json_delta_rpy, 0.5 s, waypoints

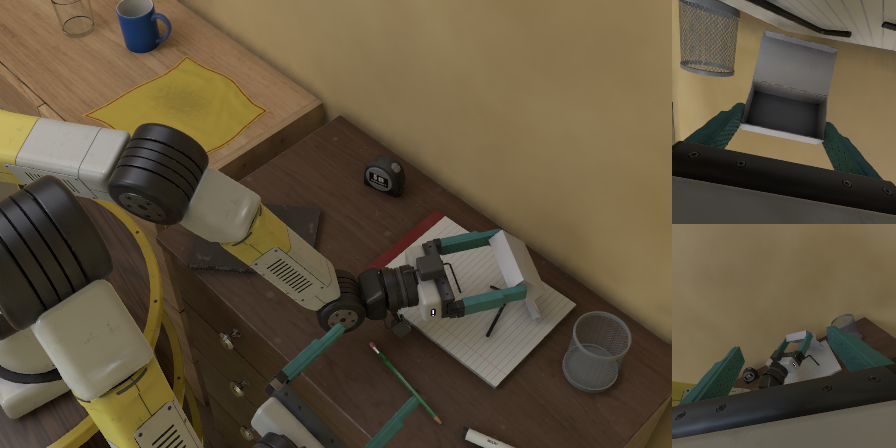R 378 -515 271, 96 26 -7, 22 -92 -32, 110. L 711 -407 118, 92 -38 7, 39 92 0, 99. Camera 59 -948 1165, 35 55 -76, 83 -56 -2

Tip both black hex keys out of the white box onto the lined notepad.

{"right": {"position": {"x": 0.1, "y": 0.1, "z": 0.0}, "rotation": {"roll": -0.1, "pitch": -0.1, "yaw": 0.0}}, "left": {"position": {"x": -2.1, "y": 3.0, "z": 26.0}, "rotation": {"roll": 1.2, "pitch": 9.1, "yaw": -0.4}, "grip": 0.88}}
